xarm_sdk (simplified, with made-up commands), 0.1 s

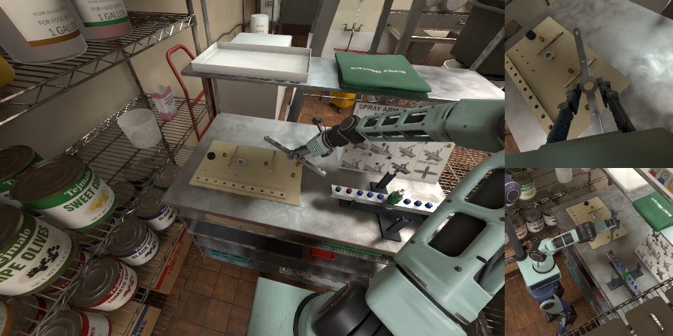R 609 112 115, 33 53 -78, 85 -52 0, 39. Base. Camera -3 154 678, 65 16 -75, 24 -97 0
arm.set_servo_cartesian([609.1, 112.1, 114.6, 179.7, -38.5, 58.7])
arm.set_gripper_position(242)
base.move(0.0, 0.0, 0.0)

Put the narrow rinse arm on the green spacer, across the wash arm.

arm.set_servo_cartesian([591.1, 63.4, 121.6, 180.2, -38.2, 50.4])
arm.set_gripper_position(182)
